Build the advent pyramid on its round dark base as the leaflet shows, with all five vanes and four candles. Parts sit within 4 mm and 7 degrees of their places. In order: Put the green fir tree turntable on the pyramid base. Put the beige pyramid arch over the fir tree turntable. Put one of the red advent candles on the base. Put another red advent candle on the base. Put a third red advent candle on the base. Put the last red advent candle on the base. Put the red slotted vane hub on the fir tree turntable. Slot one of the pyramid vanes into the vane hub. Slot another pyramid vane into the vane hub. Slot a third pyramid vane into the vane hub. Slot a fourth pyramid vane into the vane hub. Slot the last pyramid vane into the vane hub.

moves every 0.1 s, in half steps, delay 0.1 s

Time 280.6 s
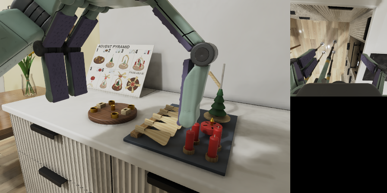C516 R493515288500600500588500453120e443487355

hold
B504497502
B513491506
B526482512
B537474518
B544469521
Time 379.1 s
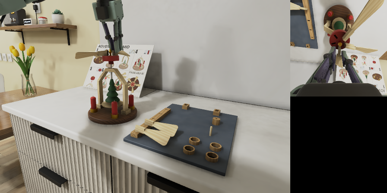C516 R472501417511596527407500538016e411485343

R546492492500510500500
R552514481500526503500
R548536467500540503500
R540554455500554503500
R532564448498562501500
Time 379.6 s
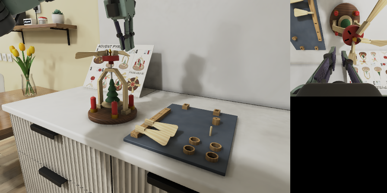C516 R483503412514596524416499554016e415487345

R530566445498566501500
R529566443497566502500
R528568442498566504500
R529568443497568502500
R530568442497568502500
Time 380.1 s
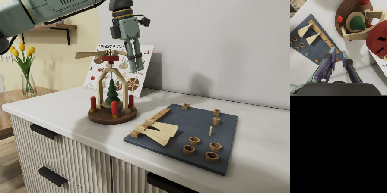C516 R491520398522597512460498592016e407498349

R529568443497566502500
R528568442498566504500
R527564445498566504500
R527562447498562504500
R522554455497552502500
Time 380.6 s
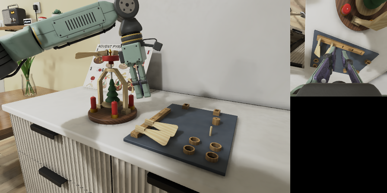C516 R500539381521598495527499596016e408513354

R516540467498540501500
R510524479498524501500
R505510489498512501500
hold
hold
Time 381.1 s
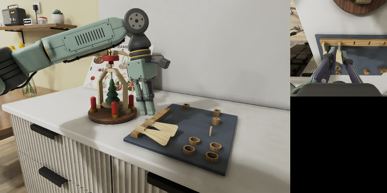C516 R503547375518598488551501586016e411517356

R500500500
R500504500500500500506
R501520502
R501536502502498499500
R501540502
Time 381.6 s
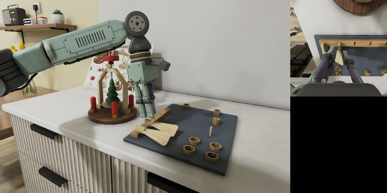C516 R503550375518598488551501586022e411518356

R498534501
R500520500
hold
R500500500
hold
R500500500500500500478
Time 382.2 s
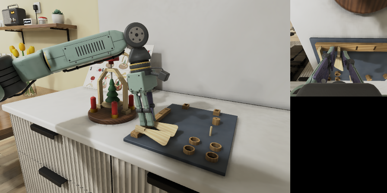C516 R503556375519598489550500586022e409522356

hold
hold
hold
hold
hold
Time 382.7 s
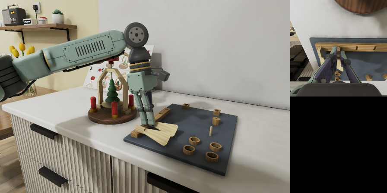C516 R503556375518598489550500586007e409522356

R500498500
R500492500
R502480499
R502462499
R502444503500498500500
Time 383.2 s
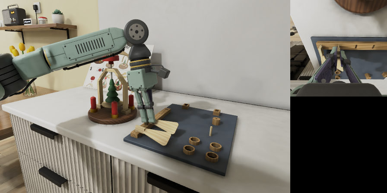C516 R503551375519598489550500586007e410519356

R498430514499494498500
R490420531499488498500e505440487
R481412550499480496500e503432483
R474404564499474496500
R471404571498472494500
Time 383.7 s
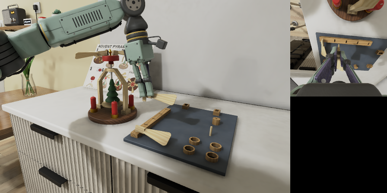C516 R500530385522597491538500593007e412505353

R471404574499472496500
R471408571499474496500
R469408571499474496500
R466422563500478497500
R463440552502484499500
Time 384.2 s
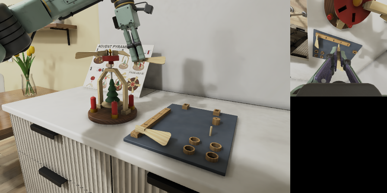C516 R491505403529596494515501599007e422493349

R471464535502492499500
R478482520
R490496510501498502500
hold
hold
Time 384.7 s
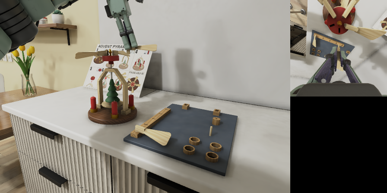C516 R487500408529596496511500599007e426490348

R500500500
R496500501
R476500504
R457498508502498499500
R450498508
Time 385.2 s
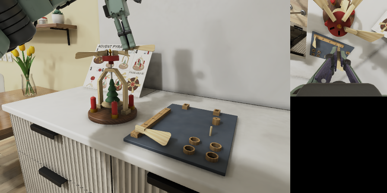C516 R482500409529596497511500599007e422490348

R455500505
R472502502498500501500
R487502502
R496504501
R500506500
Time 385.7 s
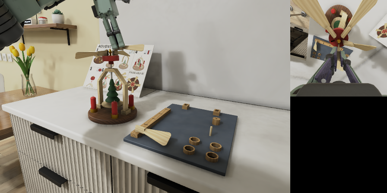C516 R475500410529596497510500599007e417491347

R500510500
R500514500
R500510500
hold
hold
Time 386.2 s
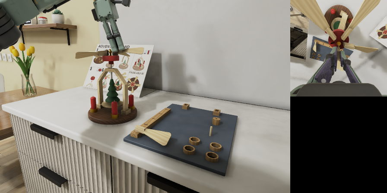C516 R475503410529596497510500599007e416492348

R502504499499498498500
R502510499499494498500
R501510504500478500500
R500508510500460500500
R499504513500446500500
R498502514500438500500
